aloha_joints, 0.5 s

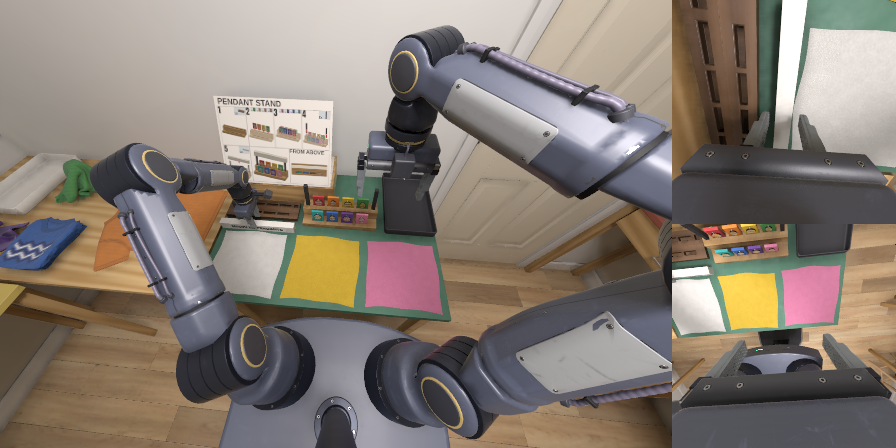R joints -30 14 9 86 -18 93 40, 370 -74 421, 0 0 -100, 0 -100 0, 110. L joints 21 47 2 82 -28 47 -90, 526 364 58, 0 0 -100, -100 0 0, 42. Torso joints 556. Base. Head 5 55. Camera 45 7 759, 57 5 -82, 9 -100 0
[0.359, 0.825, 0.040, 1.429, -0.497, 0.829, -1.574, 0.38, -0.530, 0.241, 0.152, 1.506, -0.306, 1.623, 0.700, 1.00, 0.556, 0.000, 0.000, 0.000, 0.089, 0.959]

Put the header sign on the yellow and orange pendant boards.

[0.370, 0.891, 0.027, 1.418, -0.512, 0.772, -1.564, 0.38, -0.530, 0.240, 0.152, 1.506, -0.306, 1.623, 0.700, 1.00, 0.556, 0.000, 0.000, 0.000, 0.089, 0.958]
